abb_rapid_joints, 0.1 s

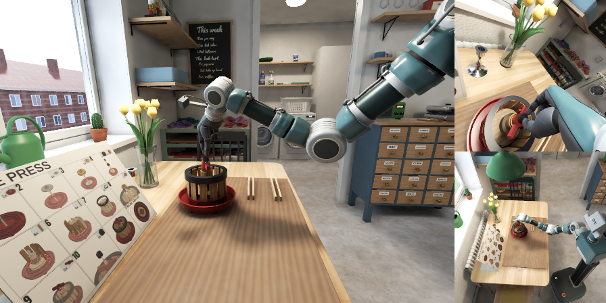R joints 21 36 25 83 -7 -93 47, 459 -622 956, 1 1 -100, 11 -99 -1, 1, tips 15 35 124, 16 58 125, 6 44 75, -10 41 66, -21 39 59. Torso joints 768. Base. Camera 595 99 1136, -28 -93 -24, -96 29 -1
MoveAbsJ [21.3,35.8,25.4,82.6,-7.2,-93.4,47.3], vmax, fine, tool0;
g_MoveTo 0.8;
Set_thumb [15.1,35.0,124.4];
Set_index [15.8,58.1,125.5];
Set_middle [6.1,43.5,74.7];
Set_ring [-10.0,40.6,65.7];
Set_little [-21.5,38.8,59.1];
Set_torso [768.5];
Set_base [0.0,0.0,0.0];

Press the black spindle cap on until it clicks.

g_MoveTo 0.0;
Set_thumb [15.7,39.1,123.0];
Set_index [16.5,54.0,124.1];
Set_middle [6.1,43.6,73.9];
Set_ring [-10.1,40.9,65.8];
Set_little [-21.2,38.8,59.1];
